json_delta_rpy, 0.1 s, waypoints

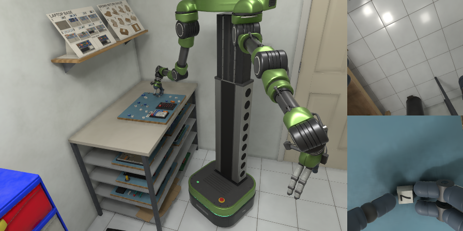R 73 -685 25, 0 0 -100, -96 -28 0, 19, tips 0 -18 129, 12 18 131, -12 17 131. L 467 759 295, 0 0 -100, -100 0 0, 126, tips 0 75 145, 12 -74 147, -12 -74 147. Base. Camera 1117 954 906, -51 -70 -49, -77 63 -10

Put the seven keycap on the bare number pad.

{"right": {"position": {"x": -0.2, "y": -0.4, "z": -2.9}, "rotation": {"roll": -0.1, "pitch": 0.0, "yaw": 0.0}, "grip": 0.10, "thumb": {"thumb_x": 0.0, "thumb_y": 3.9, "thumb_z": 0.0}, "index": {"index_x": 0.0, "index_y": -3.1, "index_z": 0.0}, "middle": {"middle_x": 0.0, "middle_y": -3.2, "middle_z": 0.0}}, "left": {"position": {"x": 0.0, "y": 0.7, "z": -0.4}, "rotation": {"roll": 0.0, "pitch": -0.1, "yaw": 0.0}}, "base": {"forward": -0.1, "left": 0.1, "turn_left": 0.0}}
